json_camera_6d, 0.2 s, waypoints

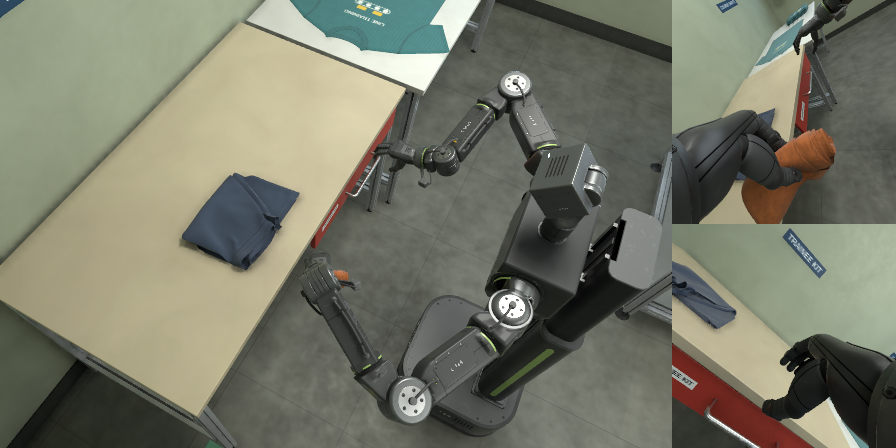R 146 -187 1556, -48 24 84, -74 -62 -25, 50, tips 13 8 104, 18 71 105, 3 70 105, -10 71 102, -23 73 92. L -27 127 1275, 2 49 87, 11 86 -49, 13, tips 12 -17 105, 17 -42 105, 4 -41 107, -11 -41 103, -23 -59 91. Base. Camera 2158, 5 -52 -86
{"right": {"position": [0.146, -0.187, 1.556], "rotation": [-0.464, 0.748, -0.474, -0.744, -0.620, -0.250], "gripper": 0.050, "thumb": [0.013, 0.008, 0.104], "index": [0.018, 0.071, 0.105], "middle": [0.003, 0.070, 0.105], "ring": [-0.010, 0.071, 0.102], "little": [-0.023, 0.073, 0.092]}, "left": {"position": [-0.027, 0.127, 1.275], "rotation": [0.994, -0.106, 0.034, 0.109, 0.863, -0.493], "gripper": 0.013, "thumb": [0.012, -0.017, 0.105], "index": [0.017, -0.042, 0.105], "middle": [0.004, -0.041, 0.107], "ring": [-0.011, -0.041, 0.103], "little": [-0.023, -0.059, 0.091]}, "base": [0.000, 0.000, 0.000]}

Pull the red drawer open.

{"right": {"position": [0.148, -0.186, 1.554], "rotation": [-0.464, 0.748, -0.474, -0.743, -0.620, -0.252], "gripper": 0.050, "thumb": [0.013, 0.008, 0.104], "index": [0.018, 0.071, 0.105], "middle": [0.003, 0.070, 0.105], "ring": [-0.010, 0.071, 0.102], "little": [-0.023, 0.072, 0.092]}, "left": {"position": [-0.025, 0.127, 1.274], "rotation": [0.994, -0.106, 0.037, 0.111, 0.864, -0.491], "gripper": 0.000, "thumb": [0.014, -0.037, 0.101], "index": [0.016, -0.032, 0.102], "middle": [0.004, -0.034, 0.103], "ring": [-0.010, -0.039, 0.102], "little": [-0.023, -0.059, 0.091]}, "base": [0.000, 0.000, 0.000]}
